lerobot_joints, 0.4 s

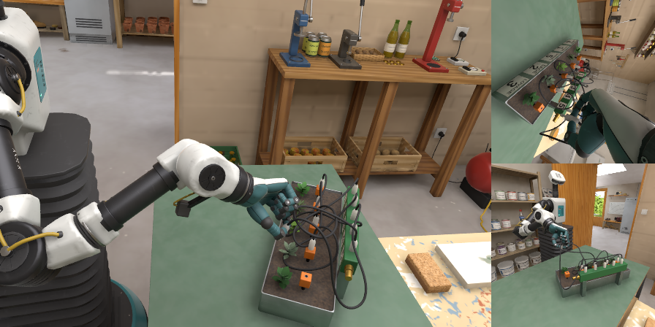R joints 18 55 110 47 -63 -58, 552 -471 205, 59 -54 -59, 58 80 -15, 1, tips 19 35 106, 20 56 108, 6 45 62, -10 43 56, -22 42 50. Torso joints 349. Base. Camera 282 -960 701, 27 80 -54, 96 -26 9
{"j1.pos": 17.9, "j2.pos": 54.9, "j3.pos": 110.4, "j4.pos": 47.3, "j5.pos": -62.9, "j6.pos": -58.0, "grip.pos": 1, "thumb_x.pos": 19.3, "thumb_y.pos": 34.6, "thumb_z.pos": 105.6, "index_x.pos": 20.0, "index_y.pos": 56.2, "index_z.pos": 107.6, "middle_x.pos": 6.3, "middle_y.pos": 45.0, "middle_z.pos": 62.2, "ring_x.pos": -10.4, "ring_y.pos": 42.7, "ring_z.pos": 55.7, "little_x.pos": -22.0, "little_y.pos": 42.0, "little_z.pos": 50.5, "t1.pos": 348.6, "forward.pos": 0.0, "left.pos": 0.0, "turn_left.pos": 0.0}

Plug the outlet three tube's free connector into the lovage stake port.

{"j1.pos": 16.5, "j2.pos": 41.7, "j3.pos": 97.0, "j4.pos": 33.7, "j5.pos": -36.8, "j6.pos": -68.8, "grip.pos": 0, "thumb_x.pos": 20.2, "thumb_y.pos": 56.9, "thumb_z.pos": 92.3, "index_x.pos": 23.2, "index_y.pos": 35.2, "index_z.pos": 93.5, "middle_x.pos": 6.3, "middle_y.pos": 45.0, "middle_z.pos": 62.2, "ring_x.pos": -10.7, "ring_y.pos": 42.9, "ring_z.pos": 55.4, "little_x.pos": -21.6, "little_y.pos": 42.0, "little_z.pos": 50.4, "t1.pos": 348.6, "forward.pos": 0.0, "left.pos": -0.2, "turn_left.pos": 0.0}
